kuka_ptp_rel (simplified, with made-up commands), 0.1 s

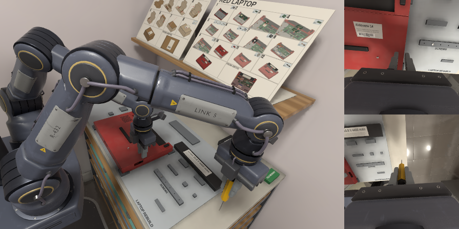R joints 0 29 -44 67 4 78 -39, 464 -496 202, 1 0 -100, 1 -100 0, 16. L joints -71 63 -38 81 23 61 33, 392 -159 72, 0 1 -100, 1 -100 -1, 18. Torso joints 458. Base. Camera 134 -632 620, 53 64 -55, 81 -58 10

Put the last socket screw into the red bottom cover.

R: PTP_REL {A1 0.00, A2 -0.02, A3 -0.01, A4 -0.11, A5 -0.01, A6 0.13, A7 0.00}
R: GRIP(0.1)
L: PTP_REL {A1 0.70, A2 3.25, A3 -0.08, A4 -6.54, A5 0.75, A6 3.19, A7 1.78}
